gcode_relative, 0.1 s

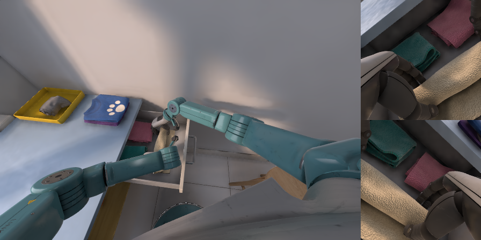R 555 -54 617, -11 -5 -99, 45 89 -9, 41, tips 15 17 124, 21 73 125, 4 74 125. L 415 13 617, 10 -15 -98, -44 -89 10, 41, tips 15 -17 125, 21 -74 126, 4 -73 125. Base. Head -20 54. Camera 181 -25 1247, 55 -20 -81, -34 -94 0

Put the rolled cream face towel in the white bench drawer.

T1 G91 G1 X0.0 Y0.0 Z0.0 A0.0 B0.0 C0.0 S33.7
T1 M100 (thumb) 0.0 1.1 0.0
T1 M100 (index) 0.0 -2.0 0.0
T1 M100 (middle) 0.0 -1.6 0.0
T2 G91 G1 X0.1 Y0.4 Z0.0 A0.5 B-0.2 C0.0 S33.1
T2 M100 (thumb) 0.0 -1.1 0.0
T2 M100 (index) 0.0 1.7 0.0
T2 M100 (middle) 0.0 1.6 0.0
